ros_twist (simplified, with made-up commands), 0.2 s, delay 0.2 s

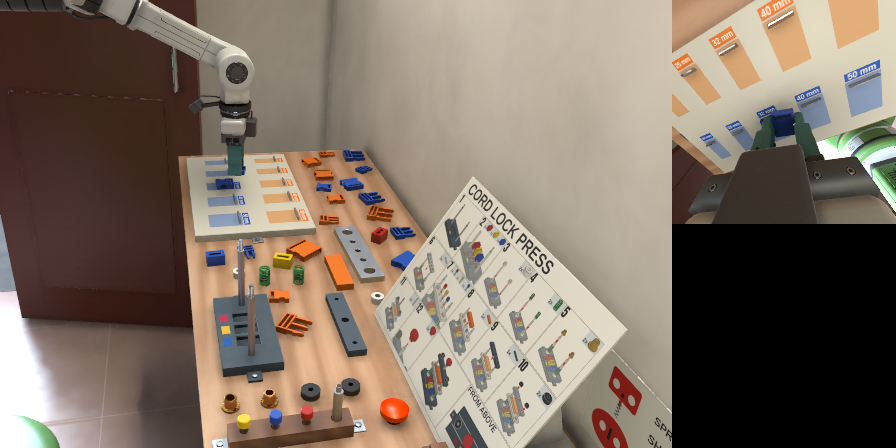R 652 340 78, 0 -1 -100, -25 -97 1, 30. Base. Camera 492 -1038 681, 25 85 -47, 97 -25 6

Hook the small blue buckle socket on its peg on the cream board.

twist: {linear: {x: -0.038, y: 0.175, z: -0.059}, angular: {x: -0.02, y: 0.00, z: 0.38}}
gripper: {position: 0.024}
cmd_vel: {linear: {x: 0.000, y: 0.000}, angular: {z: 0.00}}
